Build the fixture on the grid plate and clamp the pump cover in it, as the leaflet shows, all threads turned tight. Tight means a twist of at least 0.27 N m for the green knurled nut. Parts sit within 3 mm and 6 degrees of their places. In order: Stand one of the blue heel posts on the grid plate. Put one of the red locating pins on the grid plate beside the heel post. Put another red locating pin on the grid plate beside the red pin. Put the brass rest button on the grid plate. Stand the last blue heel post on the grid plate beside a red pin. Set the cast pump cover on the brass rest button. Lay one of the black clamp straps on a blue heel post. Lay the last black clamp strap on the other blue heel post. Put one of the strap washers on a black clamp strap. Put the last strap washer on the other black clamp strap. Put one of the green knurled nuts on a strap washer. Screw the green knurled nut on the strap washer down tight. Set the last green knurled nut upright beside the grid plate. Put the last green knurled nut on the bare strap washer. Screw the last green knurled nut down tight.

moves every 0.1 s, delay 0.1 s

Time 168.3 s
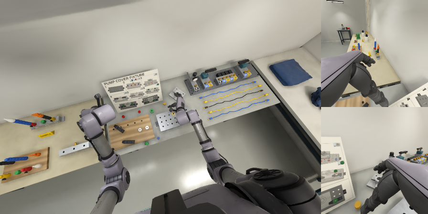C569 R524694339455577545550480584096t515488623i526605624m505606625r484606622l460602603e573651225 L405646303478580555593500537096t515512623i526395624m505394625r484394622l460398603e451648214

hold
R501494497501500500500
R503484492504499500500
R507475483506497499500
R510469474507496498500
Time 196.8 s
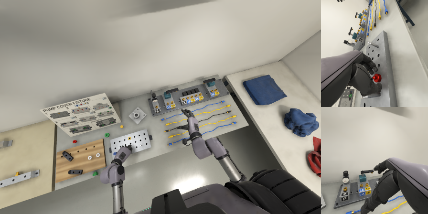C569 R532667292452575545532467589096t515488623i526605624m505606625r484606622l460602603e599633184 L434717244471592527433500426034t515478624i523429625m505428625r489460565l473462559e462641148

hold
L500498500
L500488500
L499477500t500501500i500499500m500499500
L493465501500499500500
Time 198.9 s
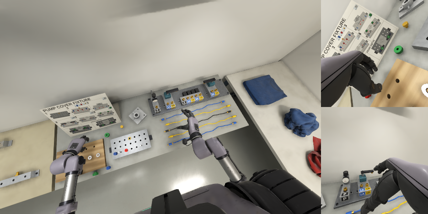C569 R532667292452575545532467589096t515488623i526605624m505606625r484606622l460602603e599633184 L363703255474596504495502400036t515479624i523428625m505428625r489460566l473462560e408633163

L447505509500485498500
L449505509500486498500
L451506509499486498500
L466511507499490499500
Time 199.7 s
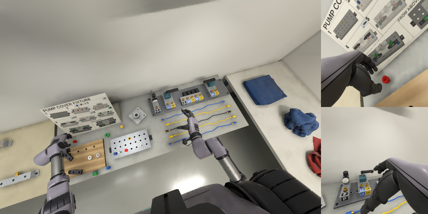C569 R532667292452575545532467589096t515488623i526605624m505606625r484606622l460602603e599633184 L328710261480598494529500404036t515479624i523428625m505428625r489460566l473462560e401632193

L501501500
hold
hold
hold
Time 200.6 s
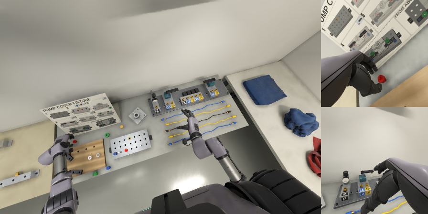C569 R532667292452575545532467589096t515488623i526605624m505606625r484606622l460602603e599633184 L329715261481598494530500404036t515479624i523428625m505428625r489460566l473462560e402633196

L501513500
L500508500i500503500m500505500
L500503500t500497500i500503500m500505500
Lt500497500i500503500m500505500
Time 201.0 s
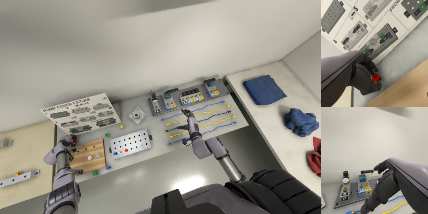C569 R532667292452575545532467589096t515488623i526605624m505606625r484606622l460602603e599633184 L329720261481598494530500404028t515474624i523430625m505433625r489460566l473462560e403632202

Lt500497500i500503500m500505500
Lt500497500i500503500m500505500
Lt500501500i500503500m500500499
Li500503500m500499499
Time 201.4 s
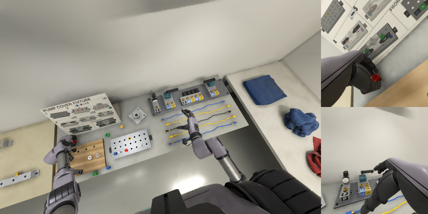C569 R532667292452575545532467589096t515488623i526605624m505606625r484606622l460602603e599633184 L329720261481598494530500404021t515472624i522434625m505437626r489460566l473462560e403632202

Li500503500
Li500503500
Li500503500
Li500504500
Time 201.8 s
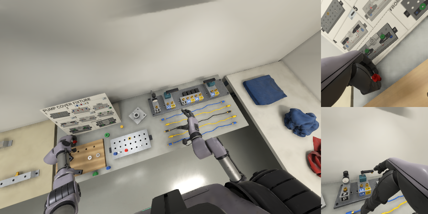C569 R532667292452575545532467589096t515488623i526605624m505606625r484606622l460602603e599633184 L329720261481598494530500404021t515473624i522437625m505436625r489460566l473462560e403632202

Li500504500
Lt501497500i500501500
Lt501491498i500501499m500503499r500499498l500500498
Lt501490498i500501499r500500497
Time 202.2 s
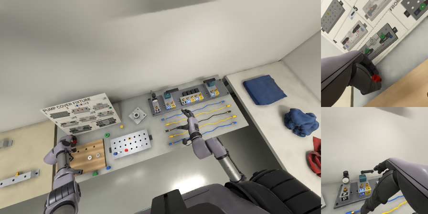C569 R532667292452575545532467589096t515488623i526605624m505606625r484606622l460602603e599633184 L329720261481598494530500404021t515474624i522440625m505436625r489460566l473462560e403632202

Li500504499m500504499l500500497
Lt500491498i499506498m500505499r500500497
Lt500490498i499507498m500506498r500500497l500500498
Lt501489497l500500498
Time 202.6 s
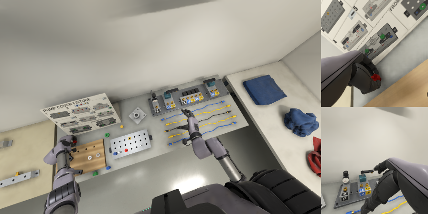C569 R532667292452575545532467589096t515488623i526605624m505606625r484606622l460602603e599633184 L329720261481598494530500404017t515471624i522439625m505437625r489460563l473462557e403632202

L500498500t501488497i499507498m500506498r500500497l500500498
L500489499l500500498
L501478495r500499497l500499498
L504470482
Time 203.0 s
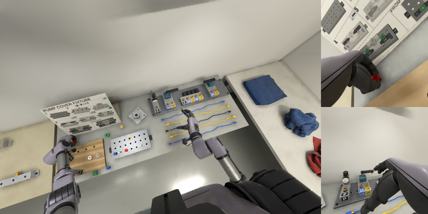C569 R532667292452575545532467589096t515488623i526605624m505606625r484606622l460602603e599633184 L329718261481598494530500405017t515471624i522440625m505438625r489460559l473462554e403633199

L508466472t501487497r500499498l500499498
L509471472t502485496i499508498m500507497r500499498l500499498
L506479481t502483495i499509497m500508497
L503490491t502482495r500499499l500499499
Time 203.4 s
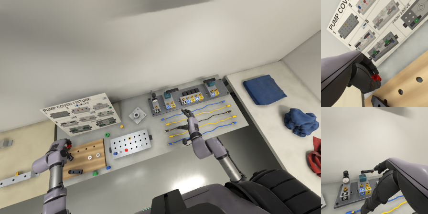C569 R534670292452575545533467589096t515488623i526605624m505606625r484606622l460602603e600635184 L334708253480598494529500404017t515471624i522440625m505438625r488459557l473461552e401633177

Lr500499499l500499499
hold
hold
L500499500
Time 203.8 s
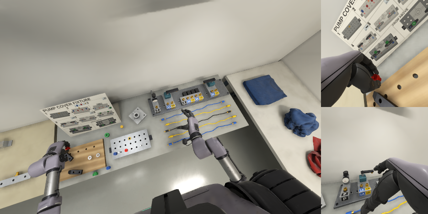C569 R532667292452575545532467589096t515488623i526605624m505606625r484606622l460602603e599633185 L333703249481598494530500404016t515470624i522440625m505438625r488457556l472460551e399628171

hold
B498499496
B492493484
B484486467
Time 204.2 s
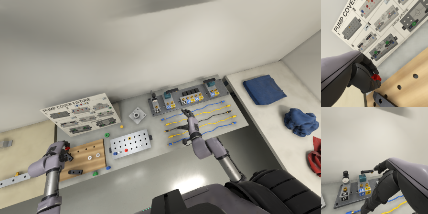C569 R533667292452575545532467589096t515488623i526605624m505606625r484606622l460602603e599633184 L333703249481598494529500404016t515470624i522440625m505438625r488457555l472460551e399628171

B476479451
B469475439
Lt501486496i499508498 B466473434
Lt501489497i500507498m500506498 B466473434
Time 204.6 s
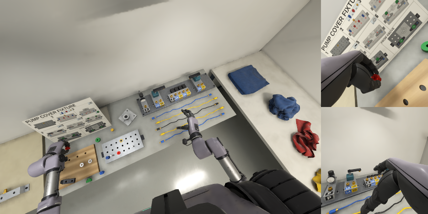C569 R533674292453575546533467589096t515488623i526605624m505606625r484606622l460602603e600639180 L333709251481598494529500404016t515470624i522440625m505438625r488457555l472460551e400634174

B469475438
Lm500506497 B475479450
L498499500 B483485464
B491493482
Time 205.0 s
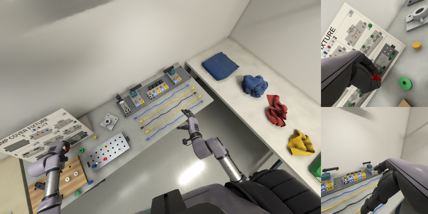C569 R539669294453575546533467588096t515488623i526605624m505606625r484606622l460602603e604634185 L339704254481598494528500404017t515471624i522440625m505438625r488457555l472460551e403630175

hold
hold
hold
hold
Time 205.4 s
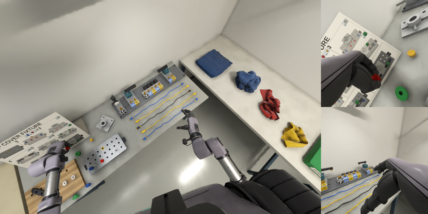C569 R528667296452575545532467589096t515488623i526605624m505606625r484606622l460602603e595633189 L329703253480598494530500405017t515471624i522440625m505438625r488457555l472460551e395628175

hold
hold
L511500499
L524501497500499500500
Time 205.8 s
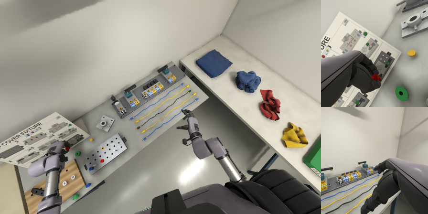C569 R528667296452575545532467589096t515488623i526605624m505606625r484606622l460602603e595633189 L329703253481598494530500405017t515471624i522440625m505438625r488457555l472460551e395628175

L538503494
L547503493500498500500
L551503493t502486496m500507497
L551503493500498500500t502484495i499508497
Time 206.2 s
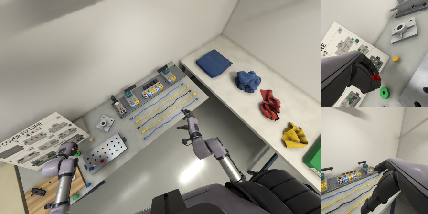C569 R528667296452575545532467589096t515488623i526605624m505606625r484606622l460602603e595633189 L347704250480598493532500405017t515471624i522440625m505438625r488457555l472460551e401630166

L551503493t502482495i499509497m500508497
L552503493500499499500
L553503493500498499500
L551503493
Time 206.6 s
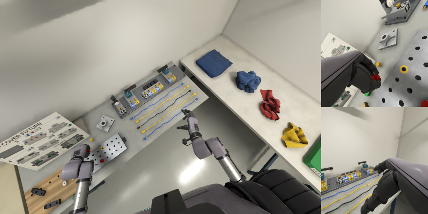C569 R528667296452575545532467589096t515488623i526605624m505606625r484606622l460602603e595633188 L369705247481598493534500406016t515470624i522440625m505438625r488457555l472460551e415634157

L551503493500499500500
L551503493500498500500
L552503494
L549504494500499499500
